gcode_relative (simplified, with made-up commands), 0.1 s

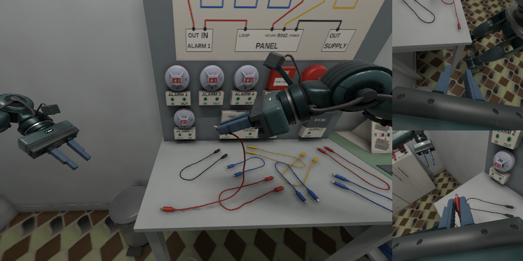R 393 -80 267, 37 76 -54, 89 -45 -1, 12. L 427 331 140, -24 -67 -71, -94 34 0, 28. Base. Head -2 31. Camera 119 -3 426, 85 -3 -52, -3 -100 0

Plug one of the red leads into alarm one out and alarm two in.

T1 G91 G1 X-0.3 Y-3.3 Z24.5 A1.1 B-0.5 C-1.4 S0.2
